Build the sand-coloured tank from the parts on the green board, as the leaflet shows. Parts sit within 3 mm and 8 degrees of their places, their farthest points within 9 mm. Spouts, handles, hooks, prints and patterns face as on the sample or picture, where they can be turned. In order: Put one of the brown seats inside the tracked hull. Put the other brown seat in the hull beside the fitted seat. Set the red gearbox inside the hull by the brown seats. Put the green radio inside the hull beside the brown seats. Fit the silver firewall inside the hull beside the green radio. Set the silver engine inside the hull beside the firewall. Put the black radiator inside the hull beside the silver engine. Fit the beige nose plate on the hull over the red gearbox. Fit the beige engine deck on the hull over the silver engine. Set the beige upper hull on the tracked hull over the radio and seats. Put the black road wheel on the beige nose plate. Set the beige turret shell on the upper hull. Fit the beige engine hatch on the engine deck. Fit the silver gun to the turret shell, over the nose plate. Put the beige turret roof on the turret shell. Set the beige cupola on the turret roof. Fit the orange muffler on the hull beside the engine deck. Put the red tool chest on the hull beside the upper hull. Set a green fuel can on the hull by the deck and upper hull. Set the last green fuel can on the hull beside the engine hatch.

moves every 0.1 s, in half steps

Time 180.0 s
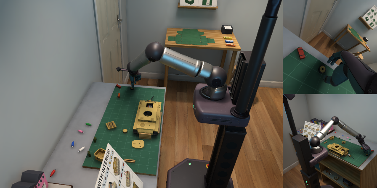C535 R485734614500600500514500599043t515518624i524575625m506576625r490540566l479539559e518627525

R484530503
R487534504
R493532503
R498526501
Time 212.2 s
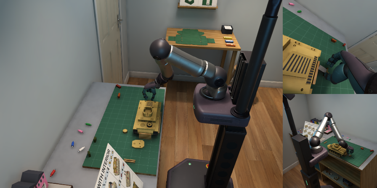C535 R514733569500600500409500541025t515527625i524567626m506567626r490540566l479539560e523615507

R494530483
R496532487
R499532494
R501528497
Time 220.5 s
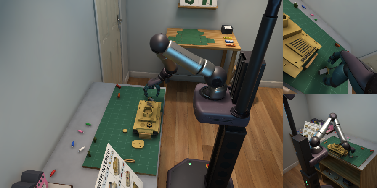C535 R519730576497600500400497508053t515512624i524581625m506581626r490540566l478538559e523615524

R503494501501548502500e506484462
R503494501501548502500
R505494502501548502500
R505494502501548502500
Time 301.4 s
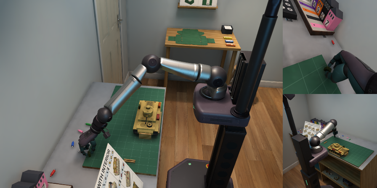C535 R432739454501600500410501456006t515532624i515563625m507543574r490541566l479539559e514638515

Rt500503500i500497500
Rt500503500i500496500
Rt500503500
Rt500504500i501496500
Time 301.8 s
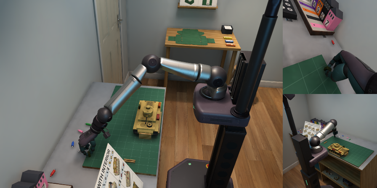C535 R432739454501600500410501456001t515535624i516560625m507543574r490541566l479539559e514638515

Rt500504500i501496500
Rt500502499i500497499
Rt501507497i501493497m500500498r500500498l500500498
Rt501512495i502489495m500500497r500500497l501500497
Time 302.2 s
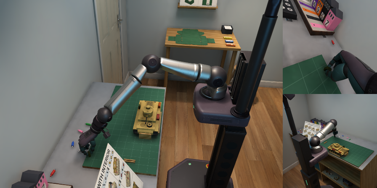C535 R432739454501600500410501456000t515536624i516558625m507543573r490541566l478539559e514638515

Ri502489496
Rm500500497r500500497l501501497
Rm500500497r500500497
Rt501510497m500500497l500500498
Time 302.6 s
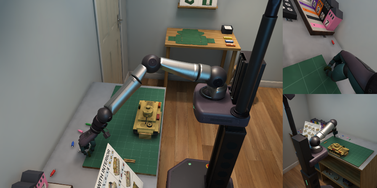C535 R432739454501600500410501456000t515537623i516558625m507544570r490541562l479540555e514638515

Rm500500497r500500497l500500498
hold
Rm500500497r500501497l500501498
hold
R503488501m500500497r500501498l500501498e502500508
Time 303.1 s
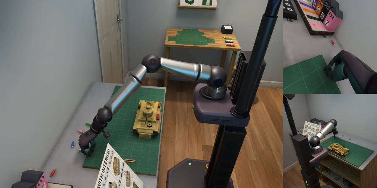C535 R432739454501600500410501456000t515537624i516558625m507544566r490541558l479540553e514638515

R504470503e503488512
R506440508500502500500e510464517
R511408515498506501500m500501499r499501499l500501499e519436522
R525392530500510500500e531410527
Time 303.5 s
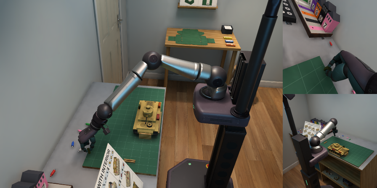C535 R432733455501600500410501457000t515537624i516558625m507544564r490542557l478541551e515633517

R541390554500516500500
R557406577500520500500
R568430596500522500500
R578458607499522498500
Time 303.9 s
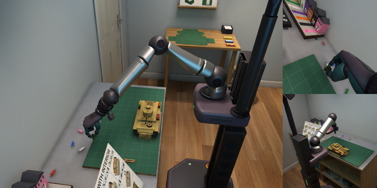C535 R438716464500600500406500465000t515537624i516558625m507545563r490542556l478542551e524613522

R581478614501522497500e566410517
R585492617501520497500e565420507
R585496619502520499500e563426492
R583500613500518500500e560432473
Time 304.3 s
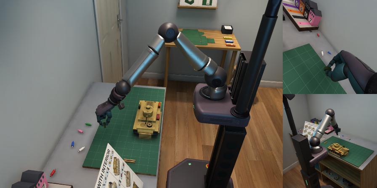C535 R451713482500600500403500477000t515537624i516558625m507545563r490542556l478542551e535599523

R579500606500516500500t502511497e554442441
R574502600499516498500e547454418
R576500603499516498500
R579498611500518500500
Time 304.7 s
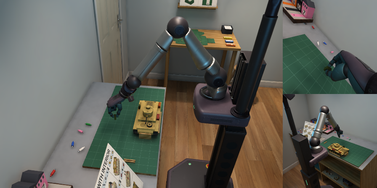C535 R465713502501600499401501487000t516537624i516558625m507545563r490542556l478542551e544590511

R581496619500520500500
R584498620502520499500
R584498620502520499500e521484503
R584500620502518499500
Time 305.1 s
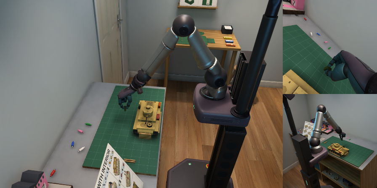C535 R478713521501600500400501498000t516537624i516558625m507545563r490542556l478542551e549586508

R583500618500516500500
R585502617500516500500
R580506612500514500500
R576512603500514500500
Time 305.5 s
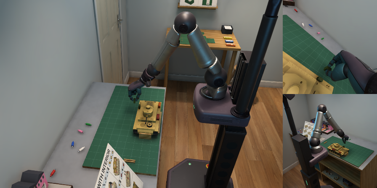C535 R492713540500600500400500507000t516537624i516558625m507545563r490542556l478542551e551584513

R558522579500512500500
R538530553
R520538528e457532503
R510542513502502499500
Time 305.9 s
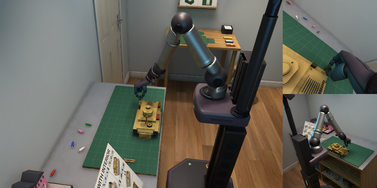C535 R499717551500600499401500512000t516537624i516558625m507545563r490542556l478542551e547587517

R504532505
hold
hold
hold
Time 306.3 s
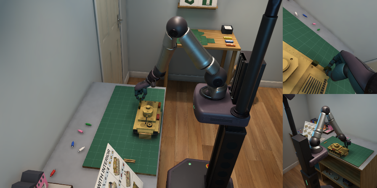C535 R499721552501600500401501513000t516537624i516558625m507545563r490542556l478542551e542591516

hold
hold
hold
R502500499
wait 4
R504502500499502503500
R504504500500504504500
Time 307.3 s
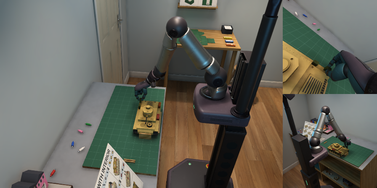C535 R499722551500600500401500513000t516537624i516558625m507545563r490542556l478542551e542591516

R504508500
R503510501
R502510499
R503510501
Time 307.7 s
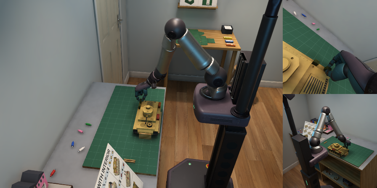C535 R500723551499600500401499515000t516537624i516558625m507545563r490542556l478542551e540593515

R503510501
R503510501
hold
hold
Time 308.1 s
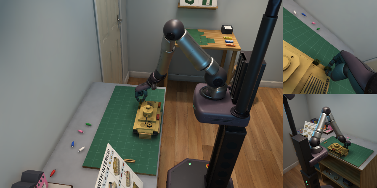C535 R500725551499600500401499515000t516537624i516558625m507545563r490542556l478542551e539594515

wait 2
Rt502508497i501492497
Rt500503499i500497499
Rt500499500i500501500
Rt500497500i500503500
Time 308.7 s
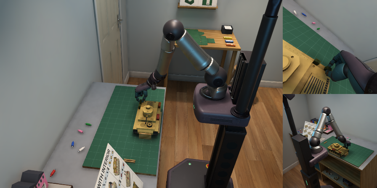C535 R500725551499600500401499515001t515536624i516560625m507545563r490542556l478542551e538594515

hold
hold
R502496499
R502480499t500498500m500498503r500498503l500499501
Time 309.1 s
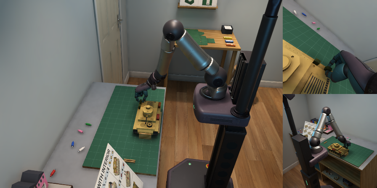C535 R500725551499600500401499515004t515534624i516561625m507545563r490542556l478542551e538594515

R503460501t500498500m500499507r500498506l501498505
R501432502t500498500m499500506r500498506l500498504
R503412501t500492501i499507501m499500504r500500503l501498506
R503394501t500489501i499510501m500500502r500500502
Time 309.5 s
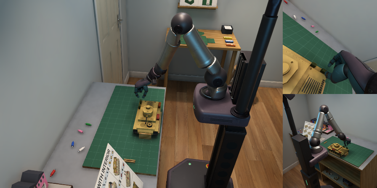C535 R500716551499600500401499515007t515531624i516563625m506544569r490540562l478540555e548587516

R503386501m500500502r500500502l501499504
R502398504t500494500i500505500m500500502
R502420504m500500502r500500502
R502454504m500500502r500500502
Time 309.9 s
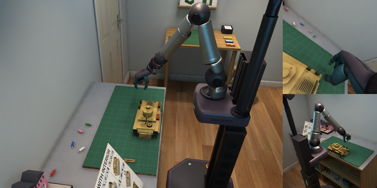C535 R500698551499600500401499515021t515521625i515572626m506543572r490540565l479539559e566576517

R501478502m500500502
Rm500500502
hold
hold
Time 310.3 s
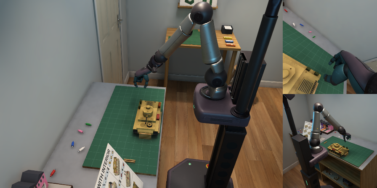C535 R500697551499600500401499515021t515521625i515572626m506543574r490540566l479539559e569575517

hold
hold
hold
hold
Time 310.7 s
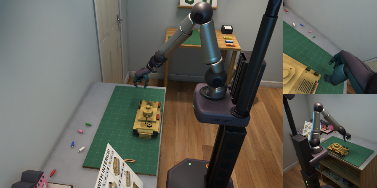C535 R500697551499600500401499515021t515521625i515572626m507543574r490540566l479539559e569575517

hold
hold
hold
hold
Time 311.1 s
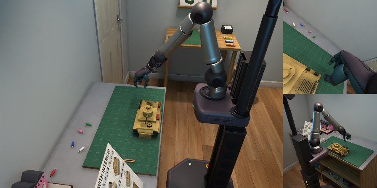C535 R500697551499600500401499515021t515521625i515572626m507543574r490540566l479539559e569575517

done
